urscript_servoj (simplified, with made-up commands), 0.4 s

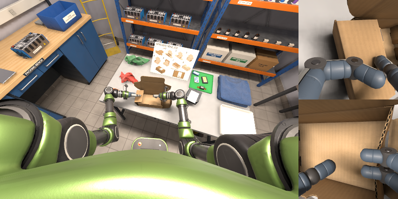R joints -3 0 94 63 -78 80, 519 -49 67, 29 38 -88, 7 -92 -38, 30, tips 0 -24 130, 12 23 131, -12 23 130. L joints 18 7 77 77 -103 49, 534 154 70, 37 -63 -68, -36 -77 52, 24, tips 0 46 146, 12 22 98, -12 -12 147. Torso joints 706. Base. Camera 93 6 872, 45 3 -89, 6 -100 0
right: servoj([-0.0560, -0.0074, 1.6365, 1.1024, -1.3640, 1.4003])
right: rq_move(195)
right: set_thumb([0.000, -0.024, 0.130])
right: set_index([0.012, 0.023, 0.131])
right: set_middle([-0.012, 0.023, 0.130])
left: servoj([0.3123, 0.1162, 1.3433, 1.3507, -1.8023, 0.8547])
left: rq_move(207)
left: set_thumb([0.000, 0.046, 0.146])
left: set_index([0.012, 0.022, 0.098])
left: set_middle([-0.012, -0.012, 0.147])
set_torso([0.706])
set_base([0.000, 0.000, 0.0000])

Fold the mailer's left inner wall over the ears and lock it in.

right: servoj([-0.0492, -0.0008, 1.6082, 1.1207, -1.3662, 1.3818])
right: rq_move(184)
right: set_thumb([0.000, -0.024, 0.129])
right: set_index([0.012, 0.032, 0.134])
right: set_middle([-0.012, 0.026, 0.132])
left: servoj([0.1253, -0.0134, 1.6166, 1.0800, -1.4938, 1.0854])
left: rq_move(210)
left: set_thumb([0.000, 0.045, 0.145])
left: set_middle([-0.012, -0.010, 0.145])
set_base([0.000, 0.000, -0.0006])
